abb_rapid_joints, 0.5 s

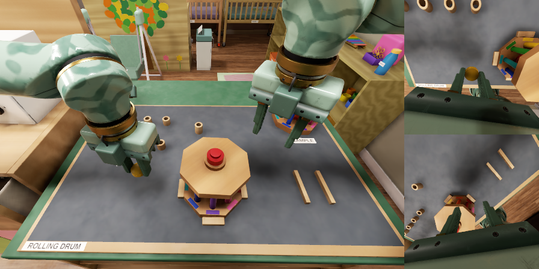R joints 129 38 -95 118 -105 110 78, 427 -135 200, 3 -2 -100, -56 -83 0, 52. L joints 123 39 -101 127 -108 99 43, 400 136 123, 1 0 -100, -22 -98 0, 30. Torso joints 226. Base. Head 0 46. Camera 196 0 440, 69 0 -73, 0 -100 0
T_ROB_R: MoveAbsJ [129.0,37.7,-95.3,118.0,-104.6,110.4,78.0], vmax, fine, tool0;
T_ROB_R: g_MoveTo 51.5;
T_ROB_L: MoveAbsJ [122.6,39.4,-101.3,127.4,-107.9,98.8,42.9], vmax, fine, tool0;
T_ROB_L: g_MoveTo 29.5;
Set_torso [226.3];
Set_base [0.0,0.0,0.0];
Set_head [0.0,46.4];

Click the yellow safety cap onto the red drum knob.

T_ROB_R: MoveAbsJ [132.1,51.2,-101.3,119.5,-109.2,112.6,64.1], vmax, fine, tool0;
T_ROB_L: MoveAbsJ [127.1,20.3,-93.0,112.3,-100.4,104.7,45.3], vmax, fine, tool0;
T_ROB_L: g_MoveTo 0.0;
Set_base [-0.1,0.0,0.0];
